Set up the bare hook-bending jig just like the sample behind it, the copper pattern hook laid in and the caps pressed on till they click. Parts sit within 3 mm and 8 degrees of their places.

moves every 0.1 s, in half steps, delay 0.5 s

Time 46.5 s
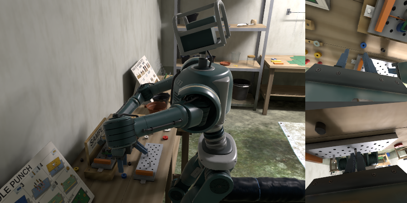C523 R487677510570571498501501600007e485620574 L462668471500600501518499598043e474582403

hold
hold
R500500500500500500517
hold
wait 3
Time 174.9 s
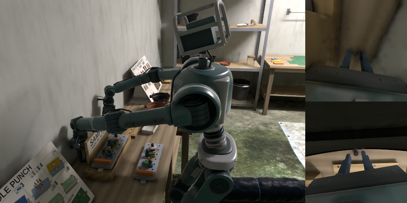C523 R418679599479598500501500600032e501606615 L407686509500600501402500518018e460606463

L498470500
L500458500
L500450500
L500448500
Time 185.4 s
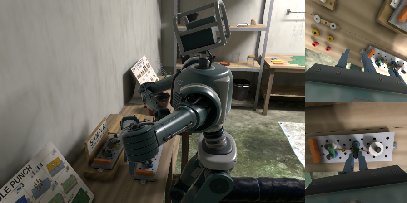C523 R495675509476597499501501600015e488620582 L474661458500600500501500600040e489582388

hold
hold
R500502502500500498525
hold
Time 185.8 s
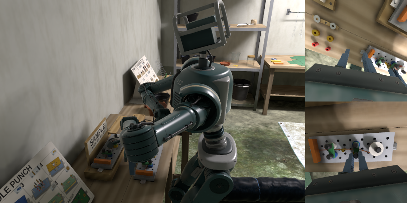C523 R495675509476597500501501600015e488620582 L474661458500600500501500600040e489582388

hold
hold
hold
hold
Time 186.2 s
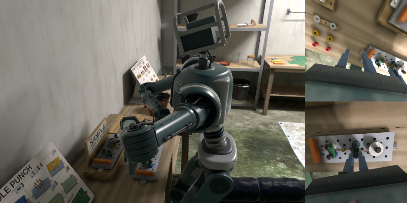C523 R495675509477597499501501600023e488620582 L474661458500600500501500600040e489582388

R502496498
R502478498e492484496
R500458502
R498456514
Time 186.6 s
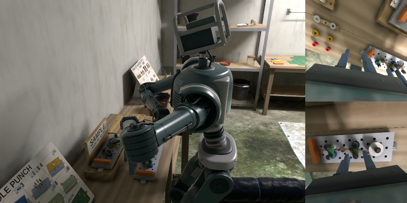C523 R495675509478597499501501600040e488620582 L474661458500600500501500600040e489582388

R497466530500500496500
R496474560500500490500
R495480586500500486500
R495484600500500486500
R494486606500500486500
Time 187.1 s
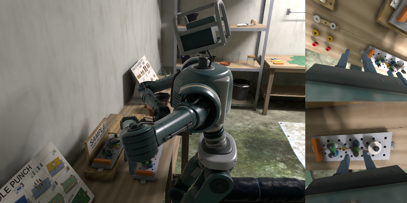C523 R495668510478597499501501600040e486616583 L474661458500600500501500600040e489582388

R494488606501500484500
R495490602501500484500e577460597
R495492588500500488500
R498492570500500490500
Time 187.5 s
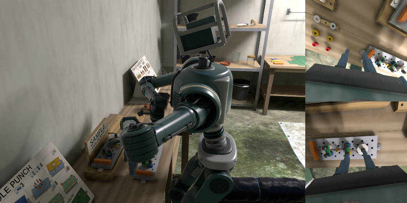C523 R494664527486599500501501600040e493611602 L474661458500600500501500600040e489582388

R498494548
R497496530500500496500
R500498514
hold
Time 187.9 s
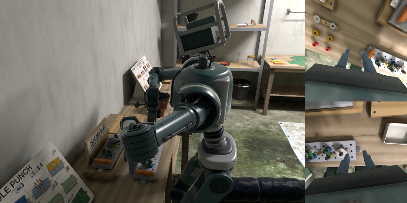C523 R493661548496600500501500600040e509604622 L474661458500600500501500600040e489582388

hold
hold
hold
hold
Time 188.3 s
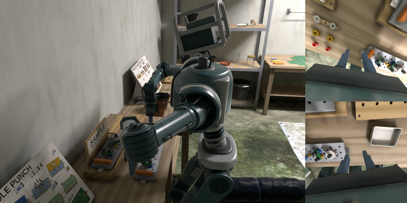C523 R492660555500600499501501600040e515602627 L474661458500600500501500600040e489582388

hold
hold
hold
hold
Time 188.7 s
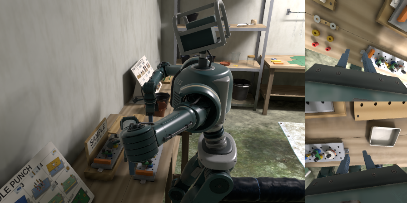C523 R492660555500600500501500600040e515602627 L474661458500600500501500600040e489582388

hold
hold
hold
hold
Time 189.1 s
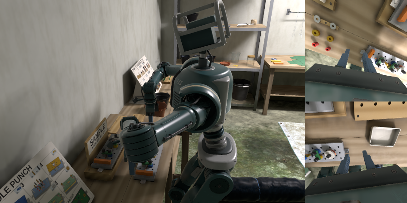C523 R492660555500600500501500600040e515602627 L474661458500600500501500600040e489582388

done
